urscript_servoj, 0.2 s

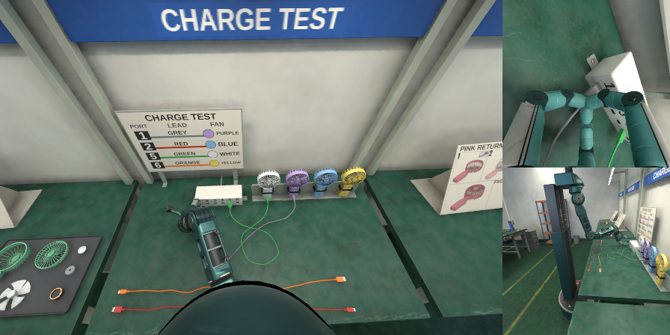R joints -21 10 95 24 -74 67, 550 188 26, 72 -1 -70, 35 -86 37, 0, tips 0 -9 138, 5 3 136, -9 5 138. Torso joints 676. Base. Head -3 48. Camera 108 -4 770, 67 -4 -74, -6 -100 0
servoj([-0.3744, 0.1708, 1.6594, 0.4161, -1.2858, 1.1635])
rq_move(255)
set_thumb([0.000, -0.009, 0.138])
set_index([0.005, 0.003, 0.136])
set_middle([-0.009, 0.005, 0.138])
set_torso([0.676])
set_base([0.000, 0.000, 0.0000])
set_head([-0.0573, 0.8345])

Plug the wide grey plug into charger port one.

servoj([-0.3700, 0.1785, 1.6488, 0.4185, -1.2799, 1.1549])
rq_move(232)
set_thumb([0.000, 0.011, 0.121])
set_index([-0.016, -0.009, 0.113])
set_middle([0.015, -0.009, 0.113])
set_base([0.000, 0.000, -0.0002])
